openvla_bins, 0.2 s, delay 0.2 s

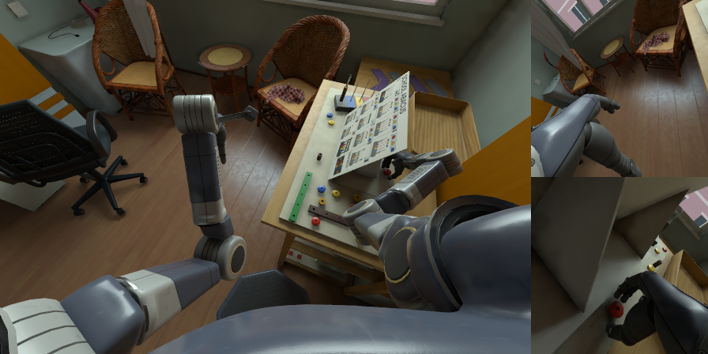R 501 -23 794, 0 54 84, 5 -84 54, 42, tips 15 18 124, 24 75 126, 6 75 126, -10 40 66, -21 39 59. L -133 -98 588, 0 54 84, 20 83 -53, 96, tips 15 12 123, 23 -106 124, 6 -106 125, -10 -40 66, -21 -39 60. Base. Head -11 57. Camera 688, 0 -54 -84

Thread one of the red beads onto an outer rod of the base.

128 128 128 128 128 128 102 128 131 128 128 124 128 128 124 128 128 128 128 128 128 128 128 128 128 128 128 128 255 128 125 128 128 132 128 128 131 128 128 128 128 128 128 128 128 128 128 128 128
